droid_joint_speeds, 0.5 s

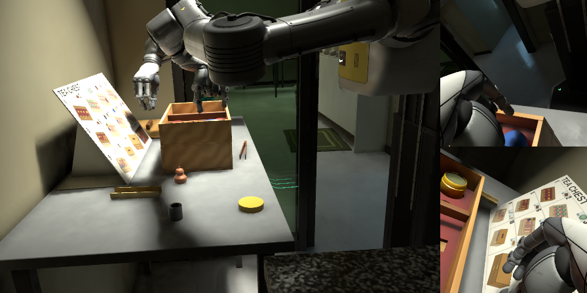R joints 59 55 -46 85 101 -64 -37, 724 -239 153, 3 9 -100, 34 93 9, 19, tips 16 33 134, 26 68 136, 7 68 135, -11 43 71. L joints 72 36 -55 103 116 -89 -54, 505 6 187, -7 8 -99, 74 67 1, 45, tips 12 -9 134, 16 -93 135, 7 -47 80, -10 -43 71. Torso joints 706. Base. Camera 490 986 372, 0 -95 -30, -100 2 -5

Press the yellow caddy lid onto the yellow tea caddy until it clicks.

[0.00, 0.00, 0.00, 0.00, 0.00, 0.00, 0.00, 0.81, 0.000, 0.000, 0.000, 0.000, 0.000, 0.000, 0.000, 0.000, 0.000, 0.000, 0.000, 0.000, -0.49, 0.67, 0.18, 0.66, -0.15, 0.35, -0.24, 0.56, 0.000, 0.000, 0.000, 0.000, 0.000, 0.000, 0.000, 0.000, 0.000, 0.000, 0.000, 0.000, -0.001, 0.000, 0.000, 0.000]
